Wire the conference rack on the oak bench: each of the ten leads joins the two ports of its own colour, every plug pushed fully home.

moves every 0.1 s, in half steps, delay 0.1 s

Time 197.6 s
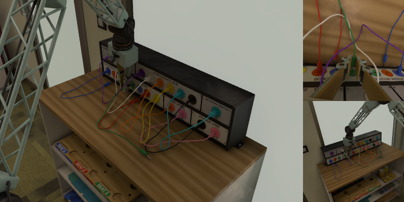C533 R465682559497598521433483572013e436526455

R524500526504500498500
R529500527506500495500
R531500531507502493500
R529500529
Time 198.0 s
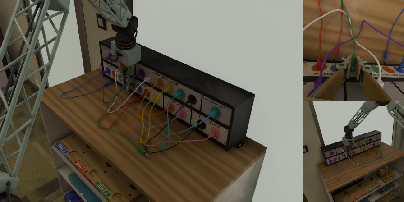C533 R467682562497598520433483572013e437529457

hold
R507500509506500497500
R498500500502500500500
R496500496
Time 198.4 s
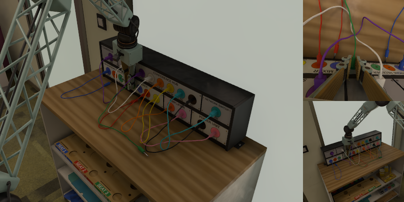C533 R469682563497598520433483572013e438530457

hold
hold
R500500498500500500511
hold
hold
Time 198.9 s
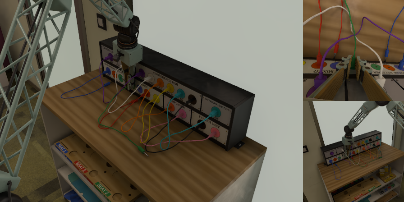C533 R469682563497598521433482572013e438529457

hold
hold
hold
R500488496
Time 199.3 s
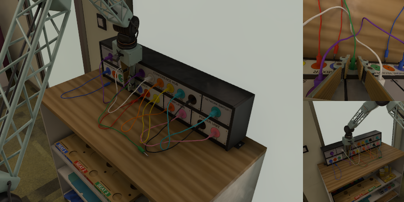C533 R468682563497598521433482572024e438529457

R497468488
R494442480500502500500
R491420473500504500500
R491408471498512498503
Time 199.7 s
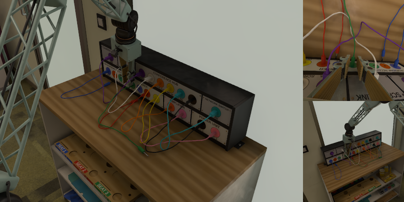C533 R468673560497598521433482572024e436525452

R491406471494526499500
R495424472492534499500
R501446470494536499500
R508466453494536499500
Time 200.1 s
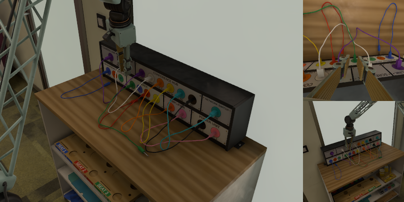C533 R466653552503598519452485586027e429513439

R513482424492536499500
R518494410494536497500
R518504408494538497500
R516512410492538497500
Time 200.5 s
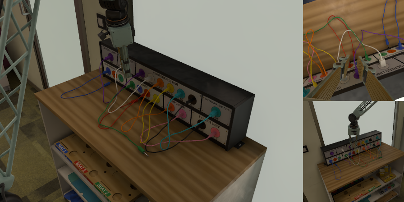C533 R469651537509598515474488596027e427507431

R518518410492538499500
R518524414492538499500
R520528414490538497500
R516532414490538497500
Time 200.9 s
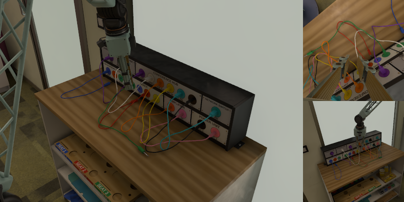C533 R473655517513599509503491600027e426503422

R518532412492538497500
R518530412492538497500
R518530414492538499500
R516534414492538499500
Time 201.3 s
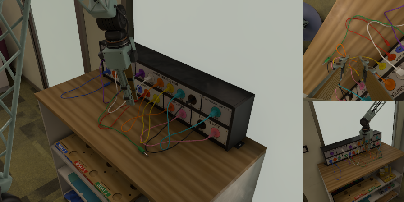C533 R477662498516599501532494595027e427501417

R518536414492538497500
R518538416492538497500
R517540422492536497500
R517548424492536499500
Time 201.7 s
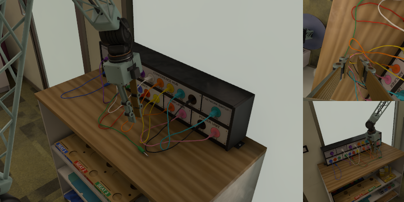C533 R481670479516598492557497582027e430500415

R515554428492534499500
R515550442492530497500
R509536465494524497500
R505522484496516498500
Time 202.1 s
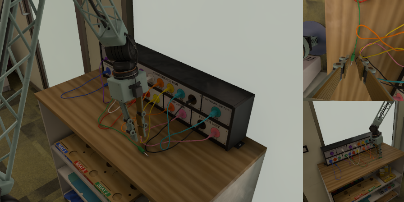C533 R484681465514598485575499566027e436503417

hold
R500500500498502500500
R500498500
hold
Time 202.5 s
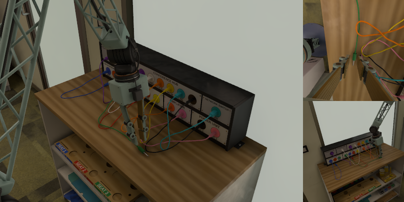C533 R484683464514598482579500561027e438504419

R498502498506500497507
R497506494520500496500
R499518492524500498500
R504538496518500498500
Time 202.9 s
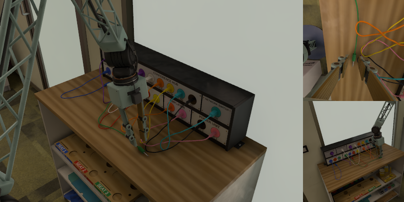C533 R484684463515598491579493561034e437503417

R508550503508500499500
R508542501
R504526502
hold
